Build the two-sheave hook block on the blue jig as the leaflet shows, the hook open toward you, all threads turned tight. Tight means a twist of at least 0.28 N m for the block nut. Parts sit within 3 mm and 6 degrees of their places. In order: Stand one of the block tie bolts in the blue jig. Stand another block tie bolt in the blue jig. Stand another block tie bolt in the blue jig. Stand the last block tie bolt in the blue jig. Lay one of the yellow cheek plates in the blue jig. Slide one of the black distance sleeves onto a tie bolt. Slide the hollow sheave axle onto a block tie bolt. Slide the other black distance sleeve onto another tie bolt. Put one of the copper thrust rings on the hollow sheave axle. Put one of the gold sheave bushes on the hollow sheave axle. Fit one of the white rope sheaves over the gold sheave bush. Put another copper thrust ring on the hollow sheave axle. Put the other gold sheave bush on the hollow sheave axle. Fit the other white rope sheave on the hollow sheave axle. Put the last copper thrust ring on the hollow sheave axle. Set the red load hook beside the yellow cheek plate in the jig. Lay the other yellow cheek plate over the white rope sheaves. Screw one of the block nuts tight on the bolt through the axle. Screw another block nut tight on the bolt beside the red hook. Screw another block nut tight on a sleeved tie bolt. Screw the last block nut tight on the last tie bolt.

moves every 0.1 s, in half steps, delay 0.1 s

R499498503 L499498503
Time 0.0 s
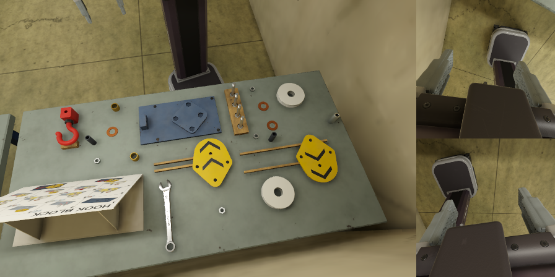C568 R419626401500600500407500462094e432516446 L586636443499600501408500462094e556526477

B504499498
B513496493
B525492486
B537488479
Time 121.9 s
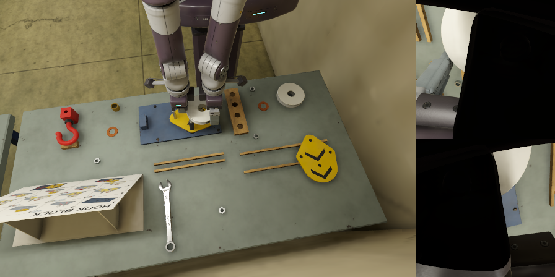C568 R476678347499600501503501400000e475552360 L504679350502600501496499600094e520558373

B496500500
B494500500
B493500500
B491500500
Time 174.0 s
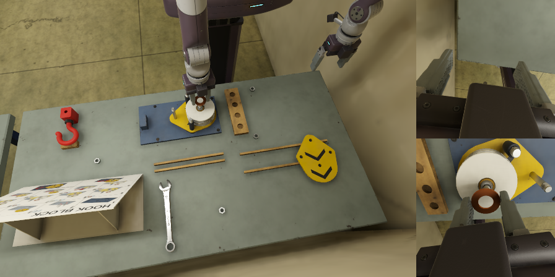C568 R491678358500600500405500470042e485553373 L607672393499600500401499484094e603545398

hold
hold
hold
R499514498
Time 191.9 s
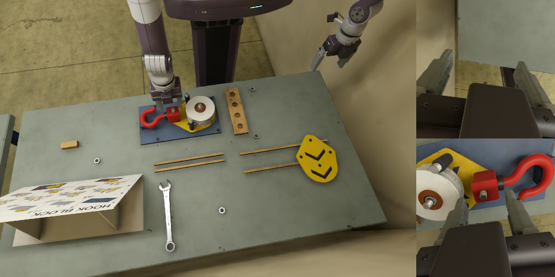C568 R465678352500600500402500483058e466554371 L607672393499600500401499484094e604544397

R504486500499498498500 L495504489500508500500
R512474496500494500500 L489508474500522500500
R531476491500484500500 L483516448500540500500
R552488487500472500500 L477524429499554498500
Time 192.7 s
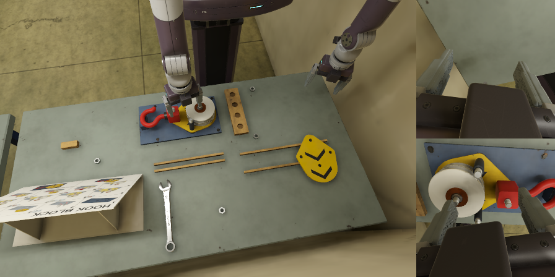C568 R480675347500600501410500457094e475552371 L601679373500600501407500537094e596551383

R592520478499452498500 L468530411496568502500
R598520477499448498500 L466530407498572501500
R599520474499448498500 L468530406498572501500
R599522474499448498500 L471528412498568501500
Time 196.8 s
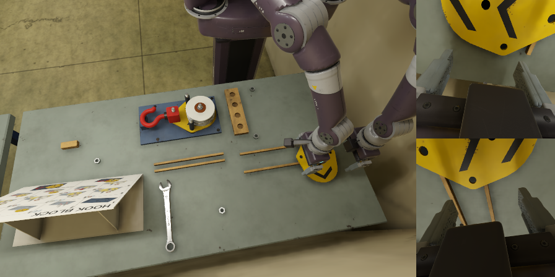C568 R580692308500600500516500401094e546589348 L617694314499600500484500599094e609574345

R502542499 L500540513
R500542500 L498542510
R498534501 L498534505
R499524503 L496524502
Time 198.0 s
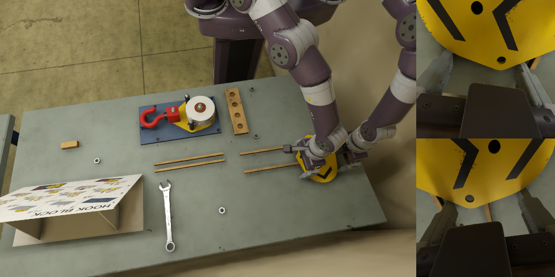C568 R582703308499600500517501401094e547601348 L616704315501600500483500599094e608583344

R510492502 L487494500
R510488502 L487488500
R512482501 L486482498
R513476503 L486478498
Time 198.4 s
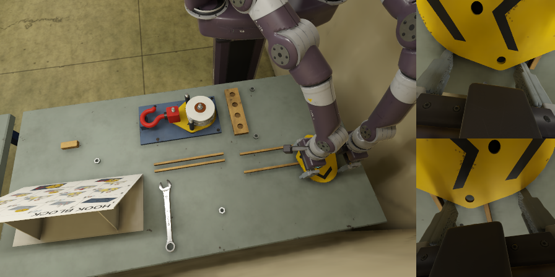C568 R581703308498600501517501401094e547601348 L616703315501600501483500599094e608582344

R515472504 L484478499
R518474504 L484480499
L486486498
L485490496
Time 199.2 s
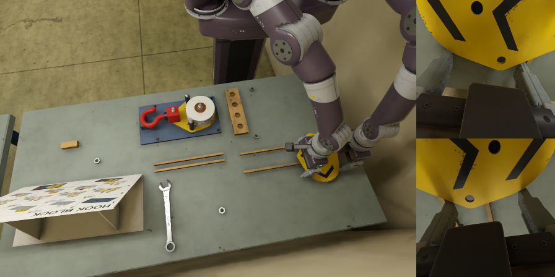C568 R581700308497600501516501401094e547598348 L615700315502600501483500599094e607579344

R492478506499492494500 L455484509498492505500
R475470508500486491500 L437476516497486504500
R458464510500482491500 L420470523497482504500
R444460513501478493500 L400464528498478505500
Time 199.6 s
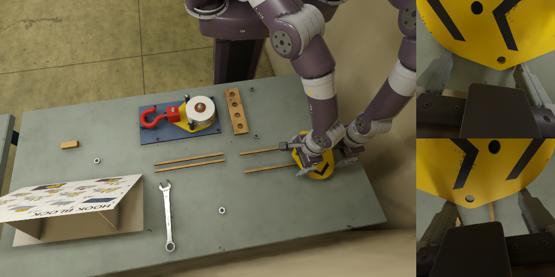C568 R575697309498600500523500403094e545592348 L608697319502600501476500597094e604575344

R434456516502474495500 L388458532498474505500
R429454516502474495500 L382456533496474504500
R429456518502474495500 L379454530496474504500
R427456519503474496500 L378456528496476504500
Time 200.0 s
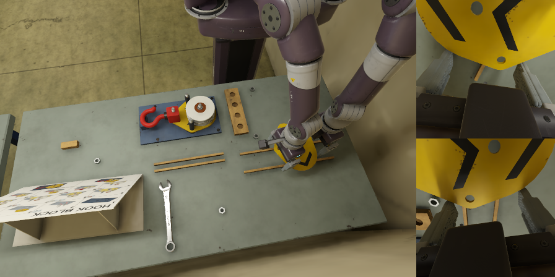C568 R557689311499600499541500409094e537577346 L589690328502600502458499591094e590566345

R429456520503474496500 L378456526494476505500
R434460520504476496500 L382458524494476505500
R438464520504478496500 L389458520492478506500
R447468520505480497500 L400462515493482508500
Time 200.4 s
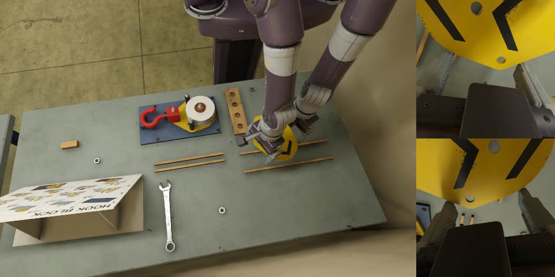C568 R540682313499600498558499419094e526565347 L568683336503600503441499580094e573558350

R457472522505484497500 L411468509493486508500
R467476519505488497500 L424472505492490506500
R475482517505492497500 L435474499492494506500
R486486516506496499500 L448478495492498506500
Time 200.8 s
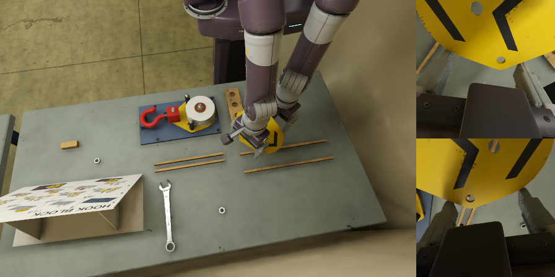C568 R529677315500600498568498427094e518558348 L554678341502600504430499572094e561554356

R495490516506498499500 L459482489492500506500
R503492514 L470486486
hold
hold
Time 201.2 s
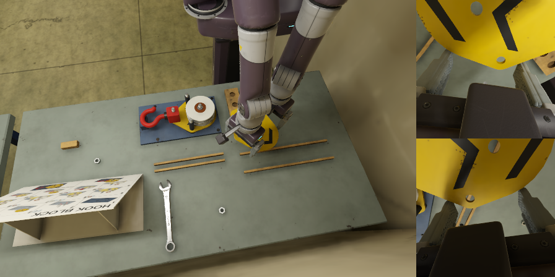C568 R525675316499600498571499429094e516556348 L550677342502600504428499569094e558552359

hold
R510498511 L483490484
hold
L484490486
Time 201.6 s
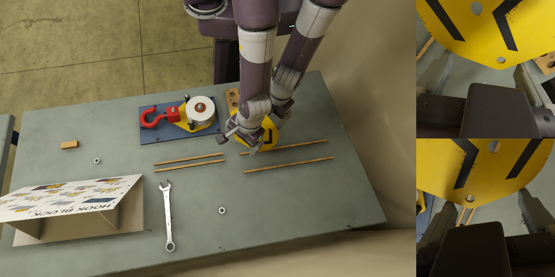C568 R525675316499600498571499429094e516556348 L550677342502600504428499569094e558552359

R510496511
hold
hold
B499498502
B495493507
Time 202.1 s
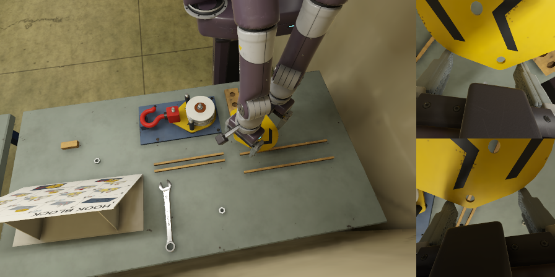C568 R525675316499600499571500429094e515557348 L550676342502600504428499569094e558552359

L484492486 B489485515
B483476523
B478467531
B473460538
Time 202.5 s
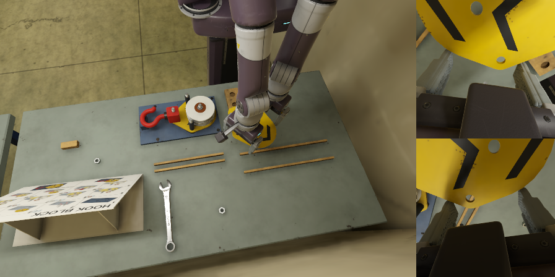C568 R523675320499600498575500434094e510556352 L546677348501600504424498564094e552552365

B469454543
B466449548
B464445552
B463443554
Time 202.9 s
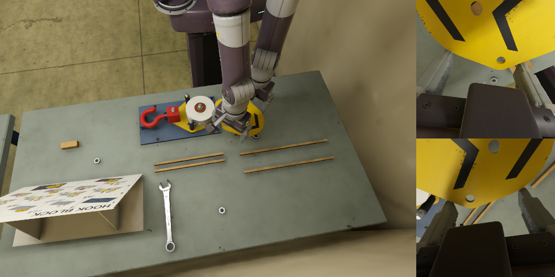C568 R515675327499600498583500444094e501556356 L535677358501600504416498555094e541552374

B462442555
B462442555
B463444553
B465446551
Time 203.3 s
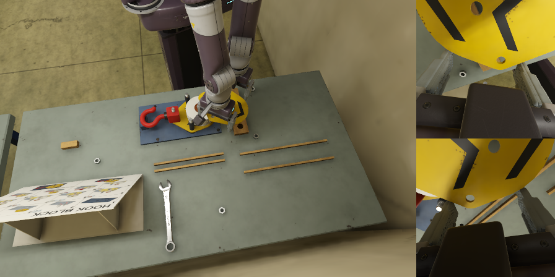C568 R504675335500600498591499458094e486557362 L519677369500600504409499541094e523552385

B468451546
B470456542
B474463536
B479470529
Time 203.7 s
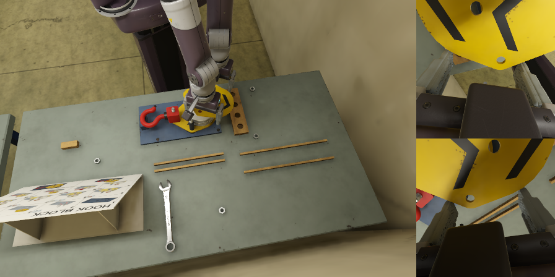C568 R493675341500600498596499471094e470557365 L503677376500600504404499527094e503552394

B485478521
B491487513
hold
R509496513504504500500
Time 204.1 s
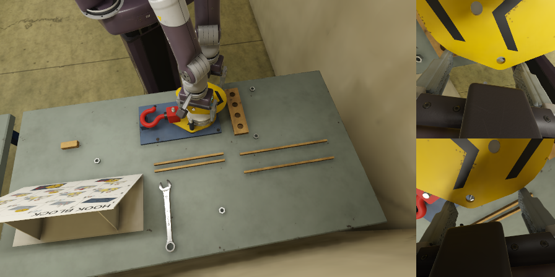C568 R490675342500600498597499475094e466557365 L498677378500600504403499523094e497552396

R507496514
hold
hold
hold
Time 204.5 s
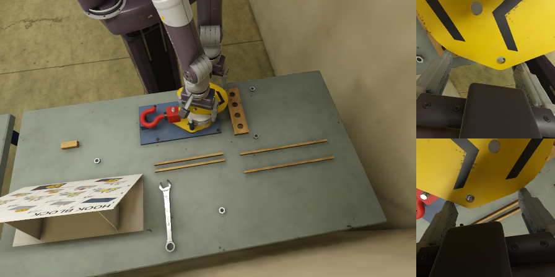C568 R491675342500600498597500475094e466557365 L499677378500600504403499523094e497552396

hold
hold
hold
R504498512504498500500 L488492481491500500500
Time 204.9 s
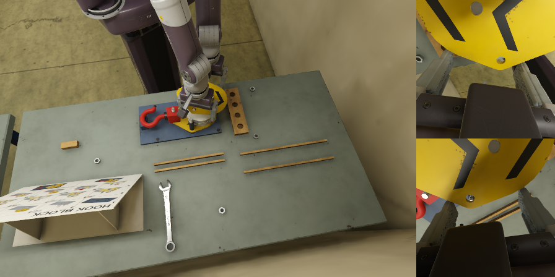C568 R491675342500600498597499475094e466556365 L499677378500600504403499523094e497552396

R500500509504492500500 L481494480491494500500
R498502505504486500500 L471496479491488500500
R497502504504480500500 L464498478491482500500
R497504504504474500500 L458498474491478500500
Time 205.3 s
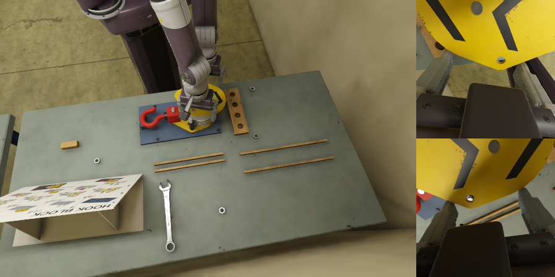C568 R490676341501600498599499487094e466557364 L494678377500600503401499511094e494553396

R496504504504474500500 L456498475491476500500
R494504505504474500500 L458498474491476500500
R495504507505478502500 L462498474492480502500
R495504512505482502500 L469496478492484502500
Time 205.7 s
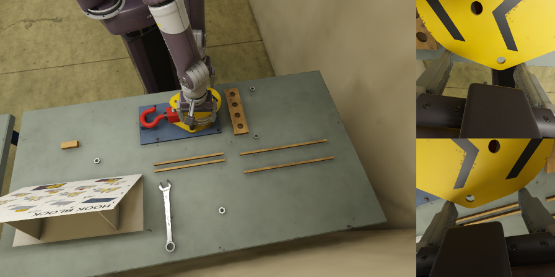C568 R490678339501600499600499507094e465559363 L486679376500600503400500491094e488555395

R496502511503486501500 L476496479492488502500
R497500513503492501500 L483494480493494499500
R496498513505496502500 L488492481493498499500
R496498515505498502500 L491492482
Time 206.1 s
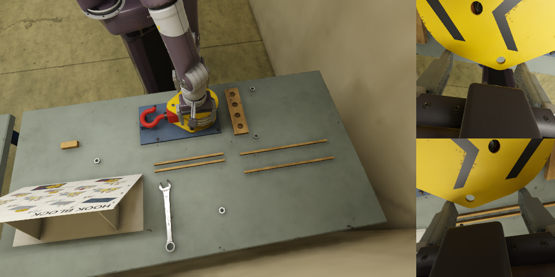C568 R489678338501600499599499516094e465559362 L483680375500600503402501482094e485556395

hold
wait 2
R498498514
R497498513
hold
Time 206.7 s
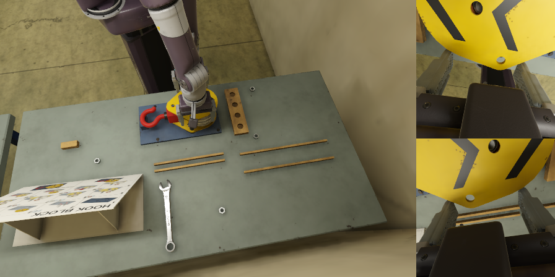C568 R489679338501600499599499517094e465559362 L483680375500600503402501481094e485556395

L497492486
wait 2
R496506515 L494500488
R494514514 L492508488
R494514514 L493510486
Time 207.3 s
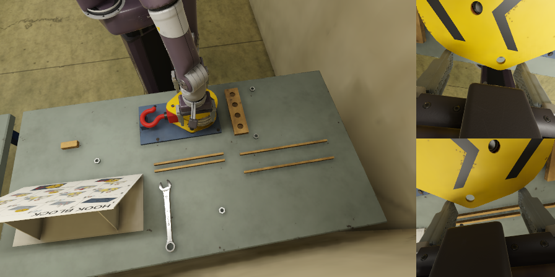C568 R489680339501600499599499517094e465561362 L483681375500600503402500481094e484557394

R496510513 L495506485
R498508514 L497502486
R498506514 L497500486
hold
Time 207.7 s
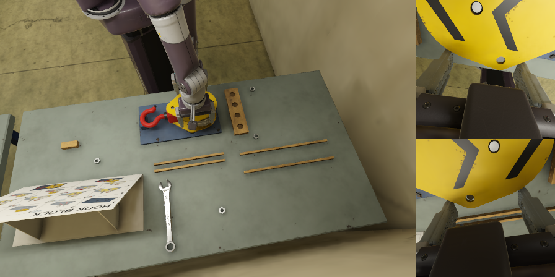C568 R489682339501600499599499517094e466562361 L482683375500600503402501481094e484559393

hold
hold
R498506514 L497500486
R498514514 L497510486
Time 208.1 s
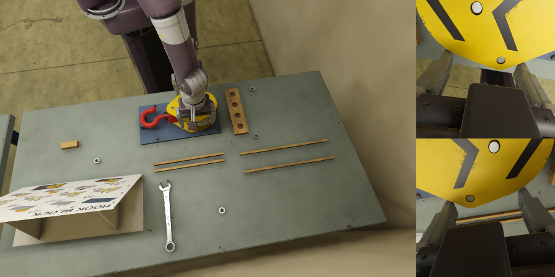C568 R489683339501600499599499517094e466563361 L482684375500600503402501481094e484559393

R498516514 L497510486
R498512514 L497504486
L497498486
hold
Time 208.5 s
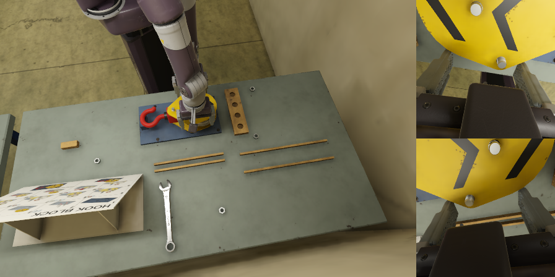C568 R489686339501600499599499517094e467566360 L482687375500600503402500481094e484562392

R498498514
hold
R497498513 L495492487
R500496504 L496492496
R500492496503504501500 L495486503
R496480496503510501500 L496468506
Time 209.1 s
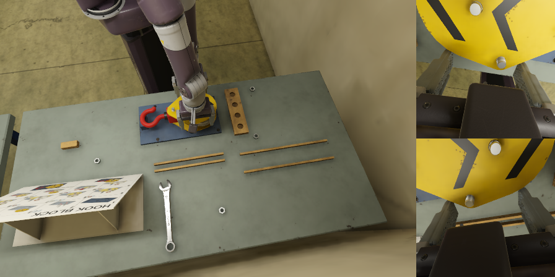C568 R489686338501600500599499517094e467566360 L482687375500600501402500482094e484561392

R488472499503516501500 L503456505498502501500
R481476503500524500500 L524456499498498501500
R475484504500532500500 L546466493500494500500
R472488503500536500500 L564484490500492500500
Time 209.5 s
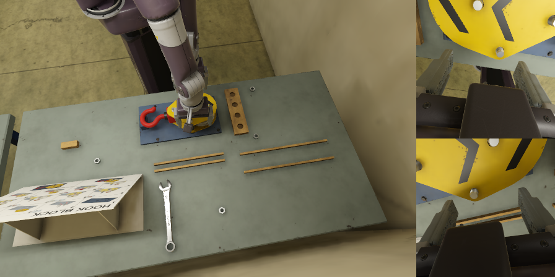C568 R486682338501600500600499503094e464562360 L485679375499600499402499482094e488554395

R469492505501540502500 L574500487500490500500
R460492505501550502500 L588510487500488500500
R448490504501562502500 L602512484499486498500
R438488507501572502500 L606514484499486498500
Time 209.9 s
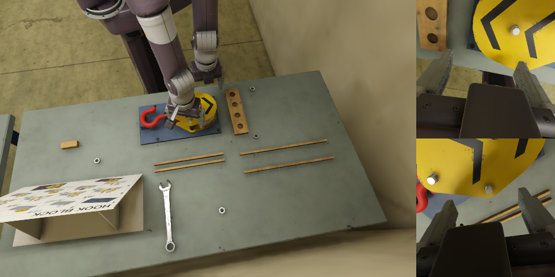C568 R479681338501600501597499475094e460559359 L499679372499600500403499475094e498555395

R434488507499578503500 L608514483501486497500
R434486507499580503500 L610514482501484497500
R434488507500582500500 L610516482499484498500
R433488505500582500500 L609516481499484498500
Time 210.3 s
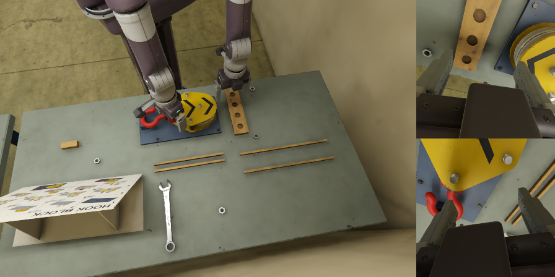C568 R464678339501600500563500422094e450554357 L524683367499600500407499464094e517563395

R431488506501582502500 L610516482499484498500
R431486506501582502500 L610516482499486498500
R431488506501582502500 L608516483499486498500
R431488506501582502500 L602520484499486498500
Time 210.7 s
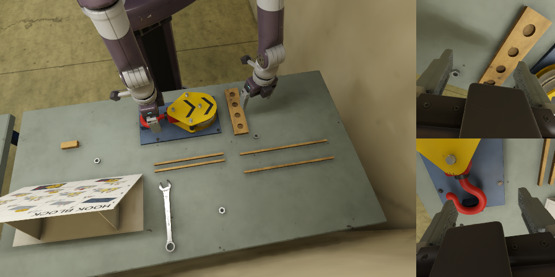C568 R452676339501600500514500401094e443551356 L544686363498600500411499455094e528570397

R432488507501582502500 L591526485499486498500
R436488506501578502500 L566536489498490496500
R438490507501572502500 L542542494498494496500
R449492506501560502500 L520538499
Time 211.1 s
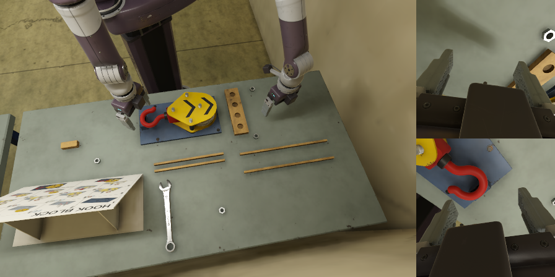C568 R436673340501600500449501414094e430548355 L564693360499600500415499447094e538586400

R459494503501548502500e474496502 L507528501e503524501
R471496504501534502500
R480496505501522502500 L499504503
R490496503 L500500500
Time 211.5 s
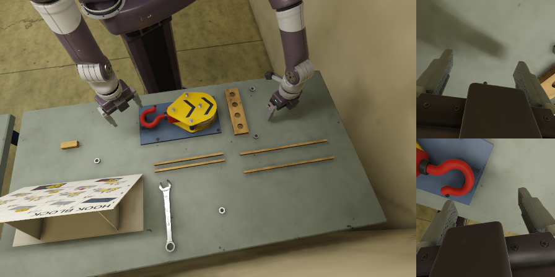C568 R429673340501600501426501433094e426547355 L565698360499600500416499446094e538590400

hold
R499498503498500501500
hold
hold
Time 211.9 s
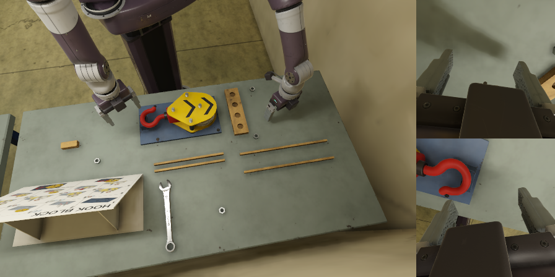C568 R427672340500600501423500436094e425547355 L565698359500600500416499446094e538591399

hold
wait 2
L502498504
hold
hold
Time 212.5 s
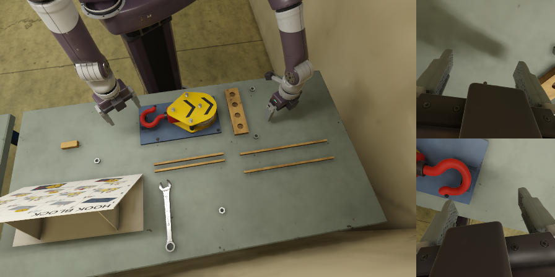C568 R427672341500600500423500436094e426547355 L566698359500600500416500446094e538591399

hold
B502499497
B508497487
B516494472
B524491458
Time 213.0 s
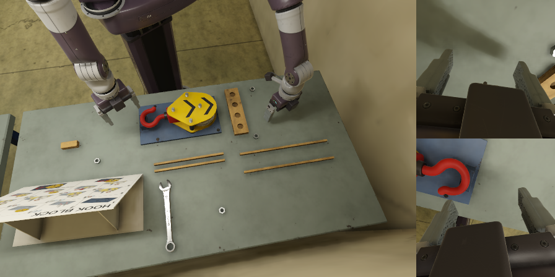C568 R425672340500600500421500438094e423547353 L564698355500600499414499448094e537591393

B532487446
R500502496 B538485436
B541483429
B542482426
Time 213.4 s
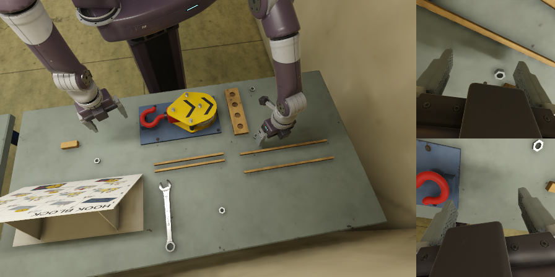C568 R414672331500600500413500450094e415547345 L554698327499600499408499461094e533591370

B543481424
B541482428
B537484435
B532487444
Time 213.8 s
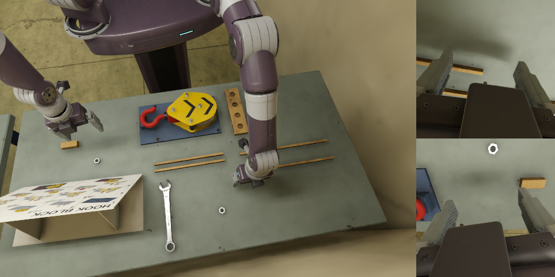C568 R395672322500600500405500470094e399547336 L530699287500600500402500482094e520591335

B526490455
B517493470
B509497485
hold
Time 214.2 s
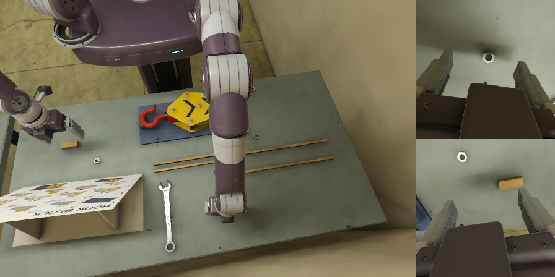C568 R381673318500600500401500484094e387546332 L510699265500600500400500496094e507590313

hold
L502498504
hold
hold
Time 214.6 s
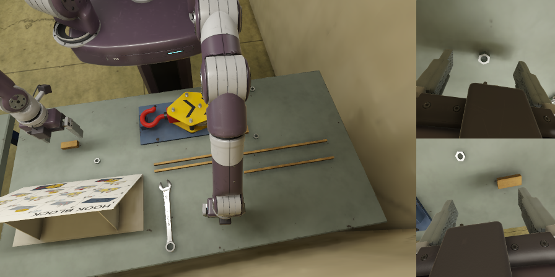C568 R382672319500600500401500484094e387547332 L510698266499600500400499496094e507591313

hold
hold
hold
L501504506500498500460
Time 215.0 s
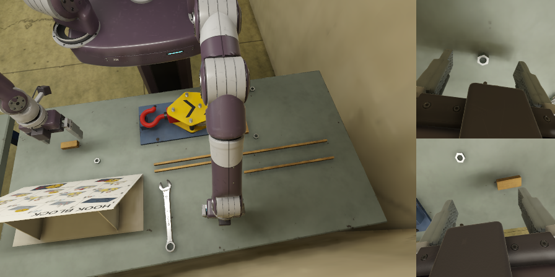C568 R381672318500600500401500484094e387547332 L510698265500600500400500496094e507590313

L503512510500496500460
L502518513500494500460
L503520514500494500481
L504522512500496500500
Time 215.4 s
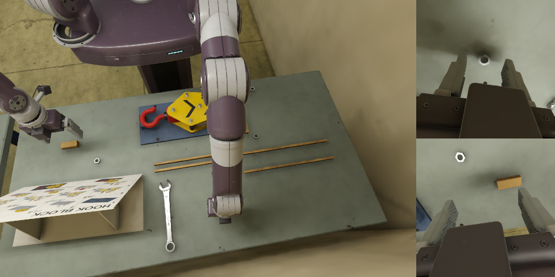C568 R381672318500600500401500484094e387547332 L511701267500600500400500493035e507592314

L503520505
L501514502
L499508503
L499504503
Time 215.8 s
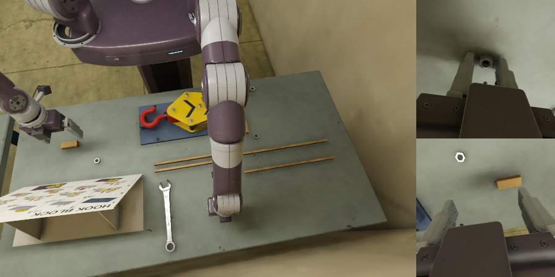C568 R381672318500600500401500484094e387547332 L511705268500600500400500491035e507596314

hold
hold
hold
L501498502500500500465
hold
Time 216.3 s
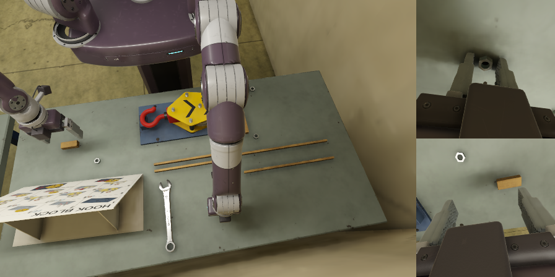C568 R381672318500600500401500484094e387547332 L511706268500600500400500491035e507596314

hold
hold
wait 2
L501482506498494501500
L497466513498484501500
